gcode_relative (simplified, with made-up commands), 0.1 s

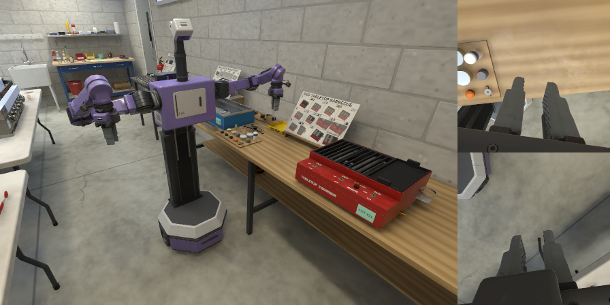R 335 -457 316, 0 0 -100, 82 -58 0, 24. L 328 465 282, 1 1 -100, 95 -31 1, 24. Base. Camera 1328 -560 710, -73 50 -46, 57 82 -1

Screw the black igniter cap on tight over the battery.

M100 (base) -24.0 -0.3 2.0
